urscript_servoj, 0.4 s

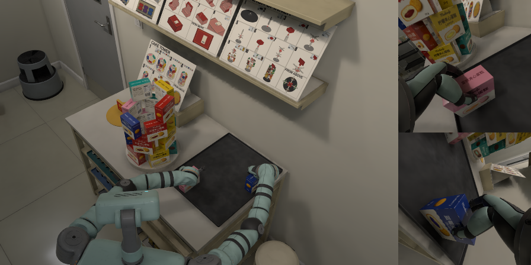R joints 65 41 -9 42 83 -75 -51, 723 -381 81, 33 -24 -91, 58 81 0, 40, tips 13 12 105, 18 64 105, 4 65 105. L joints 94 9 -78 52 72 -99 161, 660 -52 82, 33 -24 -91, -59 -81 0, 40, tips 14 -15 104, 17 -67 105, 4 -67 105. Torso joints 201. Base. Camera -393 -294 1417, 71 13 -69, 19 -98 1
servoj([1.1384, 0.7113, -0.1522, 0.7345, 1.4410, -1.3134, -0.8952]) # right
rq_move(130) # right
set_thumb([0.013, 0.012, 0.105]) # right
set_index([0.018, 0.064, 0.105]) # right
set_middle([0.004, 0.065, 0.105]) # right
servoj([1.6476, 0.1485, -1.3600, 0.9052, 1.2630, -1.7321, 2.8114]) # left
rq_move(129) # left
set_thumb([0.014, -0.015, 0.104]) # left
set_index([0.017, -0.067, 0.105]) # left
set_middle([0.004, -0.067, 0.105]) # left
set_torso([0.201])
set_base([0.000, 0.000, 0.0000])

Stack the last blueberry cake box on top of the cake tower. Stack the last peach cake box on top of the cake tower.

servoj([1.2060, 0.7661, -0.1503, 0.8123, 1.4837, -1.4561, -0.7569]) # right
rq_move(174) # right
set_thumb([0.015, 0.023, 0.103]) # right
set_index([0.017, 0.057, 0.104]) # right
set_middle([0.004, 0.060, 0.104]) # right
servoj([1.7490, 0.2134, -1.3192, 0.9855, 1.3994, -1.8566, 2.8335]) # left
rq_move(175) # left
set_thumb([0.013, -0.027, 0.102]) # left
set_index([0.018, -0.056, 0.104]) # left
set_middle([0.004, -0.062, 0.104]) # left
set_base([0.000, 0.000, -0.0001])
